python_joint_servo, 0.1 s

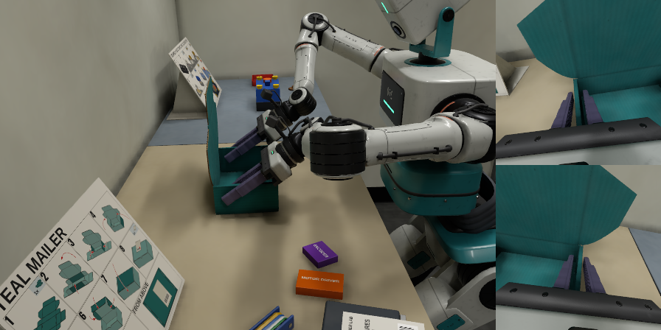R joints 118 32 -129 125 -146 64 -68, 558 -126 857, 82 6 -57, 8 -100 0, 25. L joints 98 30 -108 124 34 -87 105, 542 107 851, 82 6 -57, 6 -100 -2, 24. Torso joints 222. Base. Camera 424 1029 1358, 7 -91 -42, -100 -5 -5
right.servo_j([2.057, 0.560, -2.256, 2.187, -2.546, 1.116, -1.192])
right.gripper.move(0.025)
left.servo_j([1.714, 0.526, -1.886, 2.164, 0.588, -1.518, 1.841])
left.gripper.move(0.024)
torso.move(0.222)
base.move(0.000, 0.000, 0.000)

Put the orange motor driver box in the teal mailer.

right.servo_j([2.054, 0.561, -2.253, 2.186, -2.546, 1.117, -1.194])
left.servo_j([1.715, 0.526, -1.887, 2.164, 0.587, -1.518, 1.842])
torso.move(0.246)
